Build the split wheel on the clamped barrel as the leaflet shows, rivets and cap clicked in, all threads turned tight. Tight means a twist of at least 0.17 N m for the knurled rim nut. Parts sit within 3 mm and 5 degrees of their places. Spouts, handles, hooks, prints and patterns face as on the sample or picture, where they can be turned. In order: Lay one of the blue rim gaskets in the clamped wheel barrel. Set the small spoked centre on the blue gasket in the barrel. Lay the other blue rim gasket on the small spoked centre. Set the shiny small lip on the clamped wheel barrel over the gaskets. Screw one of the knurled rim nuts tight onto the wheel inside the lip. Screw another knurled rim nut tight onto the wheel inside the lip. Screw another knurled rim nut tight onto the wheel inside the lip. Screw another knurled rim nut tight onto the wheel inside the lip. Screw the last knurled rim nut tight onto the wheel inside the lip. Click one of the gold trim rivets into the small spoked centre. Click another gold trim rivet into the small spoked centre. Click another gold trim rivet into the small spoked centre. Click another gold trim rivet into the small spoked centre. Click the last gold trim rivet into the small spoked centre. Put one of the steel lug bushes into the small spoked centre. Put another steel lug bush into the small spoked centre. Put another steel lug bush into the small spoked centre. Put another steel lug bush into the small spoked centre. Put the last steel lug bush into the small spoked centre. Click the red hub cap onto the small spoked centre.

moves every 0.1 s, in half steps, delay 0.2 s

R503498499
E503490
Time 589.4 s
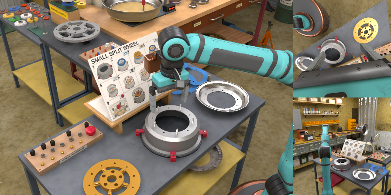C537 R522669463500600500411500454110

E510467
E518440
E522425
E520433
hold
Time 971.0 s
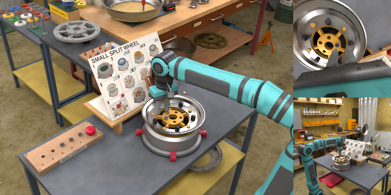C537 R516711508500600500413500451028

R348502450499482502500
R344510452499482502500
R340512455499480502500
R340514460499482502500
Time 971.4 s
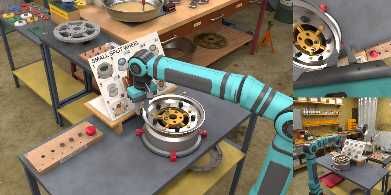C537 R496710502500600501417501444028

R338514463499480502503
R338514468499482502500
R337514472499480502500
R337514478499482502500
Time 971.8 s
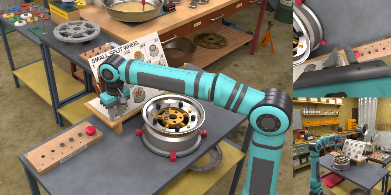C537 R466712495500600500424501435031

R339516483499480501500
R340518485499480501500
R347528488500482500500
R360542490501484501500
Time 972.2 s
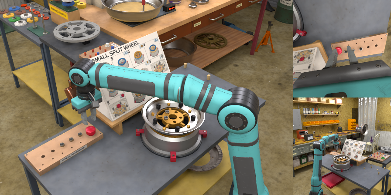C537 R443715492500600500431500428031

R386564494501484502500
R412586495500486503500
R442594495498490501500
R468588497498494501500
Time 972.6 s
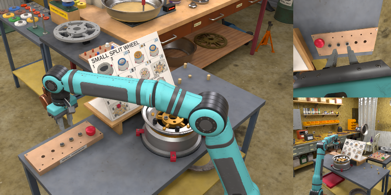C537 R421722491501600500438501421031

R486564498
R497534500
R502514499
hold
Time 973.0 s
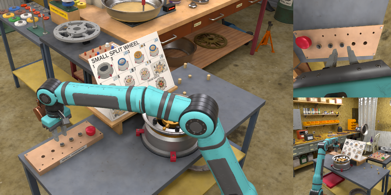C537 R415737491500600500441500419031

hold
hold
R503508500
R503520500
R503532500
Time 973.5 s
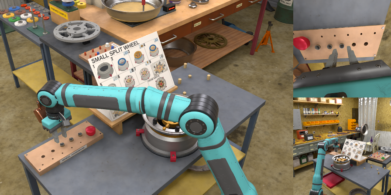C537 R415737490500600500441500419031

R503536500
R503536500
R503532500
R502522499
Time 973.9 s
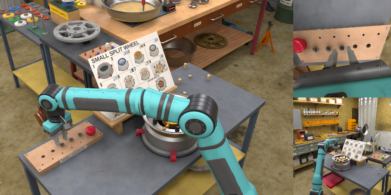C537 R415743491500600500441500419031

R503510498
hold
hold
R502496499501500502482
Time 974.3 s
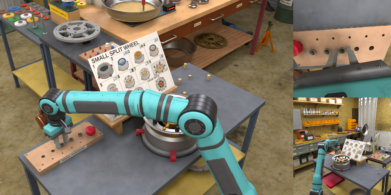C537 R415747491500600500441500419031

hold
hold
hold
hold
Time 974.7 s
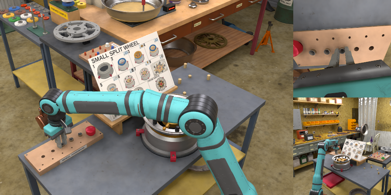C537 R415746491500600500441500419018

R503496500500500500494
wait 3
R502478499
R503454498
R506418498
R513390501
R527372503500502500500
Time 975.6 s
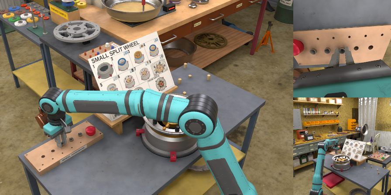C537 R415743491500600500441500419017

R546366506500504500500
R570374508500506500500
R594386513500506500500
R619410515500506500500
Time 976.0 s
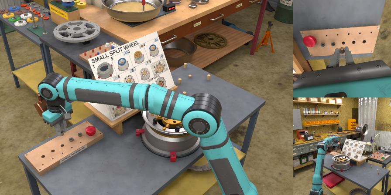C537 R419724491500600500440500420017

R642428517500506500500
R659450518500508500500
R670468521500508500500
R673482522500508497500
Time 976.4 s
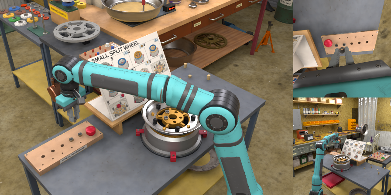C537 R434710493499600500438500422017

R674490521500508497500
R673492521502508499500
R673494522500506500500
R674492521500506500500
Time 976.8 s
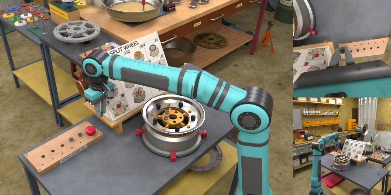C537 R465707497500600500434500425017

R674492522500506500500
R675492521501508499500
R675494522501508499500
R674504522501508499500
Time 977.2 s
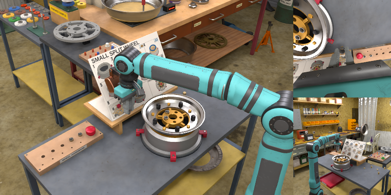C537 R492706501499600499431499427017

R667516521501506499500
R649540518501506499500
R620560514
R582572510500504497500
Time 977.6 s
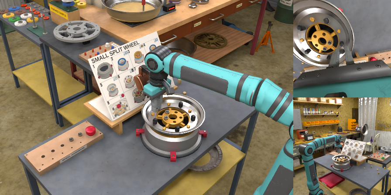C537 R520707505499600500428499430017

R547570506
R521550504
R508526500
hold
